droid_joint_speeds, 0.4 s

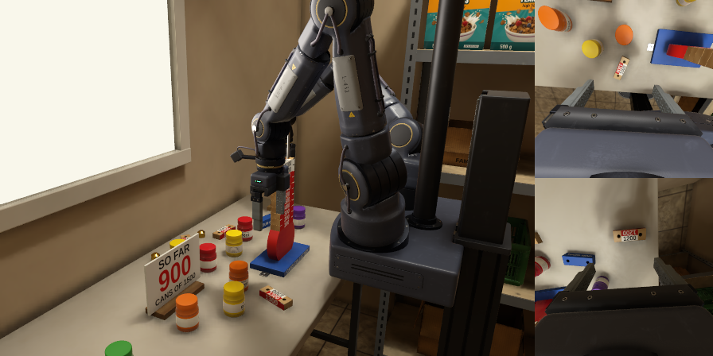R joints 14 45 -4 82 -22 48 2, 533 -351 143, 2 0 -100, -10 -100 -1, 107. L joints -35 13 -31 135 -22 38 22, 301 199 222, 0 0 -100, 0 -100 0, 107. Torso joints 576. Base. Camera -144 1068 626, 44 -85 -30, -88 -47 1

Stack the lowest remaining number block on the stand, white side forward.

[0.15, 0.45, 0.01, -0.48, 0.04, 0.03, -0.12, 0.03, 0.00, 0.00, 0.00, 0.00, 0.00, 0.00, 0.00, 0.03, 0.000, 0.000, 0.000, 0.000]
